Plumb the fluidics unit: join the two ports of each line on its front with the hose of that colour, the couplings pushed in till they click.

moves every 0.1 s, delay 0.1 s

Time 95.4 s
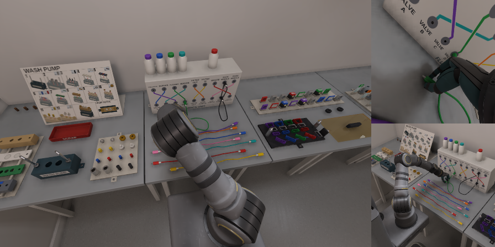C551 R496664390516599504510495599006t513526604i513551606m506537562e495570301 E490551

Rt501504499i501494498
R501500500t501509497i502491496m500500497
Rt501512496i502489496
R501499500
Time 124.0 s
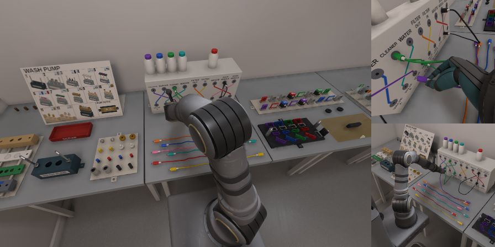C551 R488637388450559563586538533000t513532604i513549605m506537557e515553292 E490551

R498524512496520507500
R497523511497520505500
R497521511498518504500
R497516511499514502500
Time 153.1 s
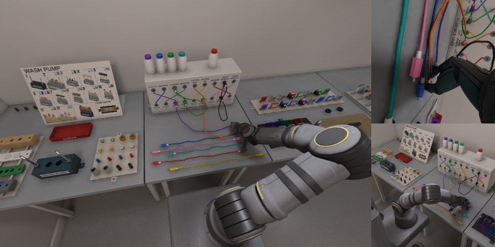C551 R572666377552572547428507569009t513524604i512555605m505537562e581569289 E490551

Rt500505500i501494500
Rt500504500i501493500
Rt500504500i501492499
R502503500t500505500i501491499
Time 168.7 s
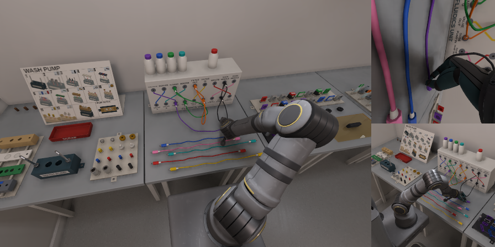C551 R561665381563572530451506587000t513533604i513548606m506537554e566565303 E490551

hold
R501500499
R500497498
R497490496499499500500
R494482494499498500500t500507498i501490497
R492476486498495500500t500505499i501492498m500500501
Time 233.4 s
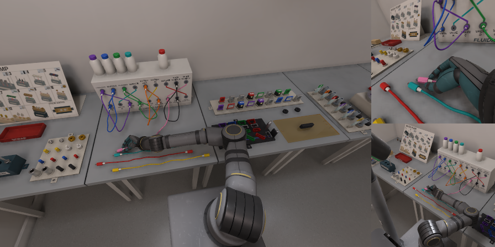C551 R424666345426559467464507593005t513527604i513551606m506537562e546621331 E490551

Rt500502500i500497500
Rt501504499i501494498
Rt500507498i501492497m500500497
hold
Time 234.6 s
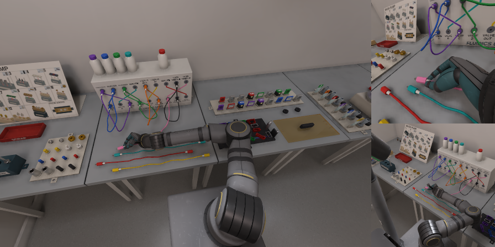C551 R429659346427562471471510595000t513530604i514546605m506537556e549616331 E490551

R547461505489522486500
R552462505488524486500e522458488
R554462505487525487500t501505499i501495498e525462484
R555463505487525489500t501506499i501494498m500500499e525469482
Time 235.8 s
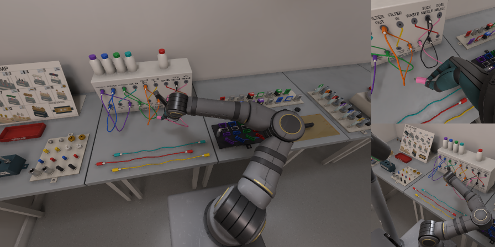C551 R478627364435575510558541571000t513530604i514545605m506537555e570588318 E490551

R536487549506530500500i501494498
R535487548509530499500t501508498i501493498e491490501
R534487547511531498500
R532490547512531497500
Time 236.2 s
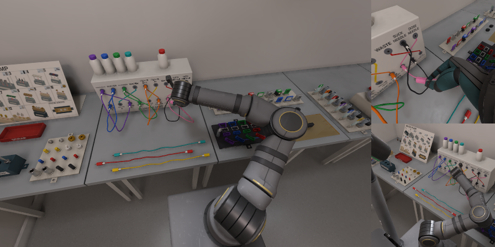C551 R491623382443574537579537549000t513530604i514546606m506537554e569584317 E490551

R529492545513531496500
R522497543514530494500
R515502539514528493500
R506507533512525493500
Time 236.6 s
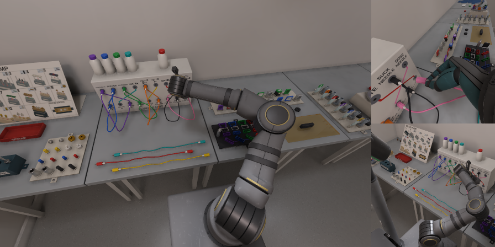C551 R501621399466568564594527522000t513531605i514546606m506537554e561581320 E490551

R500510527511521493500
R497509520508515495500
R497507514505509496500
R498503509t500507498
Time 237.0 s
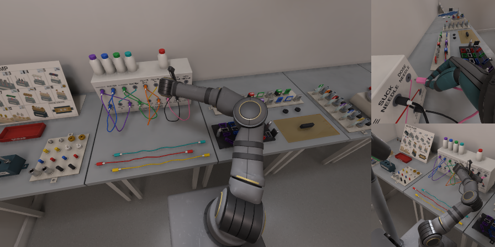C551 R502623408487562578598519501000t513531605i514546606m506537554e548583326 E490551

R499502506501502499500t500505499i501494498m500500501
R500500503
Rm500500502
hold
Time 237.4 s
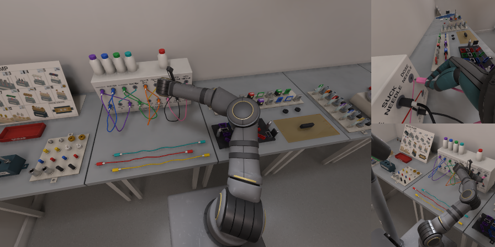C551 R502624410490561579598517499000t513530605i514546606m506537555e544585327 E490551

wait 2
R501498501
R502496502
R501496503e501503501
R501498504
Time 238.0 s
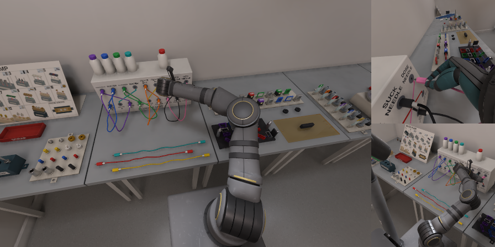C551 R502624410490561579598517499000t513530605i514546606m506537556e544585327 E490551

R500500505
R500500506
R500500505
R500500505
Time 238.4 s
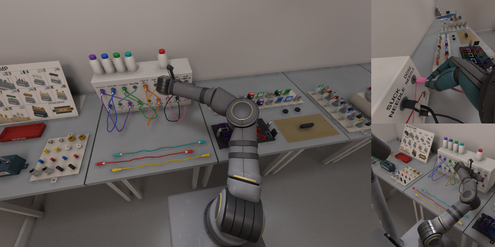C551 R502623412490561579598517499000t513530605i514546606m506537556e543586328 E490551

hold
hold
hold
hold
R501500505t501507498i501493498
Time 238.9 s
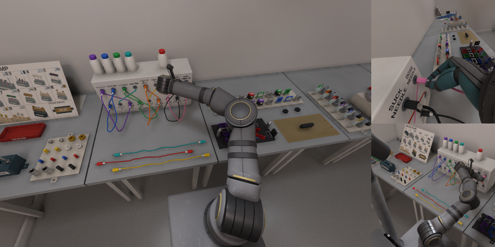C551 R502623413490561579599517499000t512530605i514546606m506537556e542586328 E490551

R502500507i501492498
R502500509t502508497i502491497m500500499
R500501509i502490497m500500498
R499501509t503508498
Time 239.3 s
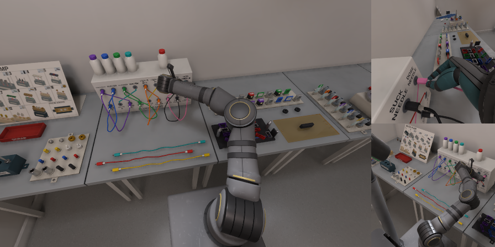C551 R502623414490561579599517499000t510532604i513546606m506537556e542587329 E490551

R498501509
hold
hold
hold
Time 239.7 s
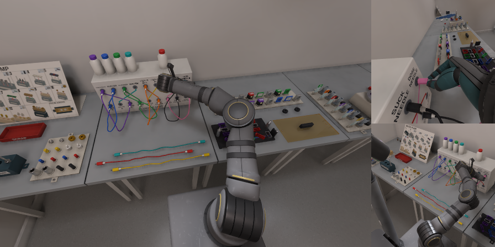C551 R502623416491561579599517498000t510533604i514548607m506537555e541587329 E490551

R498502508
R497502509
R496502512
R495503514
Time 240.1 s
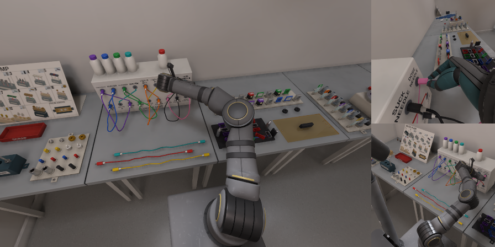C551 R502623416491561579599517498000t509534604i514548607m506537555e540587329 E490551

R495503514
R497502513
R498502511
R500502507
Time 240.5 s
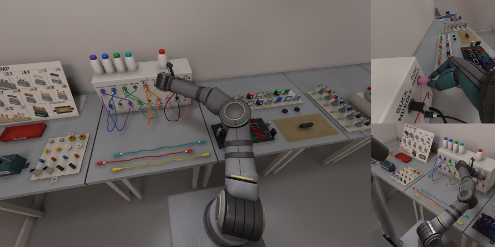C550 R501623418491561579599517498000t509534604i513549607m506537555e538588331 E490551

R502502503
R504502499
R503502498
hold
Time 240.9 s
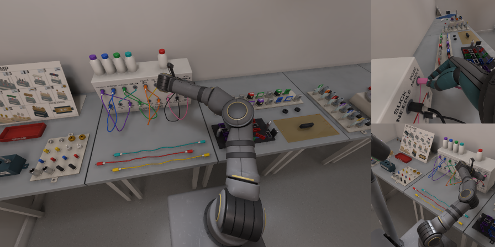C551 R502623416491561579599517499000t510532604i514546606m506537555e540587329 E490551

hold
hold
R501498499i501490497
R501496497t502504499i500494498m500500501
R502491492499499500500t502497499i499503499m500500505
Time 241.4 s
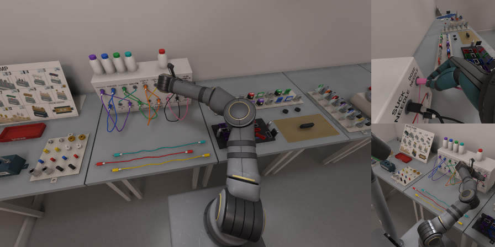C551 R502623415490561579598517499000t511532605i514545606m506537555e542587328 E490551

R502488486498497499500t501492500i498510500m500499506
R501487480495493497500t500490500i498513500m499499506
R501488476492489494500i499510500m499500504
R500491471488484490500e520485488
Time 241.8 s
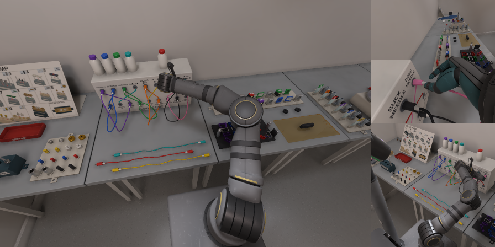C551 R503620410488564576599515503007t512525604i513553606m505536561e545583326 E490551

R499494467485480487500e520486487
R497497464483478485500
R497499463482477484500
R496500462482476482500
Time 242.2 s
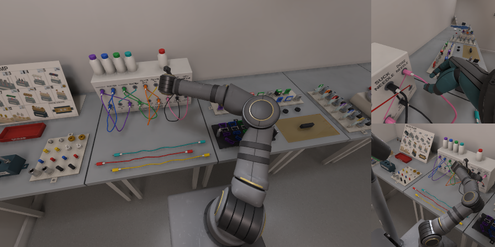C551 R502618398483578561597502525011t512523604i513556605m505537562e551578322 E490551

R496502462482476481500
R496506462483476481500
R496510463483476481500e508493492
R496517464483476481500e507497495
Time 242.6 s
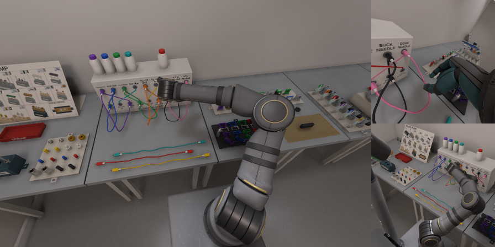C551 R501620384488591539585489552011t512523604i513556605m505537562e556573317 E490551

R495522464483476481500e504499498
R495526465484476480500e500499499
R494527465486477479500e497499500
R495528465487477479500
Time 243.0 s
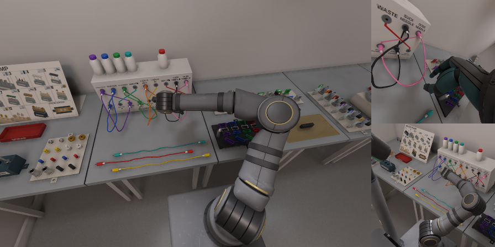C551 R499628371502598519562484577011t512523604i513556605m505537562e557572315 E490551

R494528465487477479500
R495527465486477479500
R494527466485477480500
R494527466486477479500
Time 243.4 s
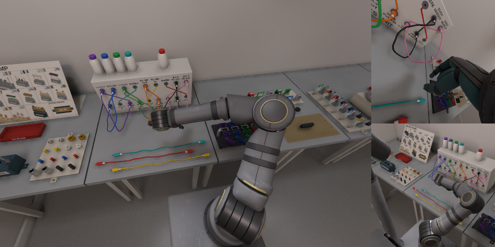C551 R498637358524597507534485593011t512523604i513556605m505537562e554571316 E490551

R494527466487477479500e483504510
R495528467488476478500e479506511
R495528470489476478500e477507512
R496528475491476478500e473507510
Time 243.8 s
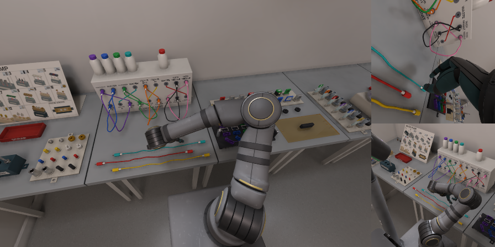C551 R497647346547588503504494600011t512523604i513556605m505537562e549572319 E490551

R497526481493478480500e474508509
R499523489495483484500e480508508
R502519494496487488500
R503514499497493493500
